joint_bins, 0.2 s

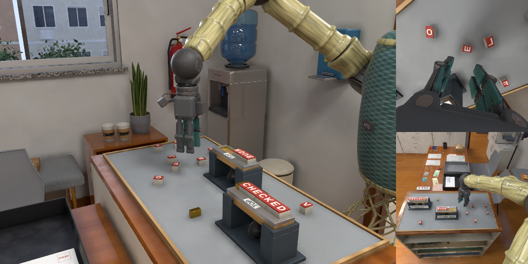R joints 130 13 44 94 -47 -60 77, 760 7 103, -1 0 -100, -41 -91 0, 46. Torso joints 560. Camera 838 962 445, -10 -95 -31, -99 11 -1

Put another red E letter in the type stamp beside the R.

120 131 128 123 121 129 106 104 128
